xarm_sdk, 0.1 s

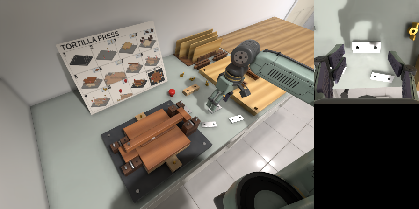R 603 -176 933, -1 0 -100, 25 -97 -1, 80. Base. Camera 261 218 1444, 60 -19 -78, -26 -96 3
arm.set_servo_cartesian([603.1, -176.5, 932.8, -179.6, 0.4, 14.6])
arm.set_gripper_position(568)
base.move(0.0, 0.0, 0.0)

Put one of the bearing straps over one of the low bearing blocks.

arm.set_servo_cartesian([602.9, -176.0, 930.6, -179.7, 0.4, 14.7])
base.move(0.1, 0.0, 0.0)
